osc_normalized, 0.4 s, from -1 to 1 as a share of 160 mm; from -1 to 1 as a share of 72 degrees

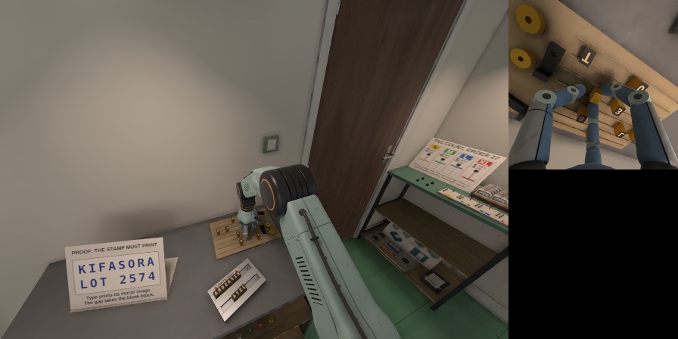R 587 7 34, 0 0 -100, -2 100 0, 28, tips 0 -22 147, 19 10 146, -19 11 146. Base. Camera 54 178 726, 80 -31 -52, -36 -93 0

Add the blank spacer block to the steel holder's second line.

[0.000, 0.000, 0.000, 0.000, 0.000, 0.000, 0.75, 0.000, 0.046, 0.000, -0.022, -0.011, 0.000, 0.023, -0.010, 0.001, 0.000, 0.000, 0.000]
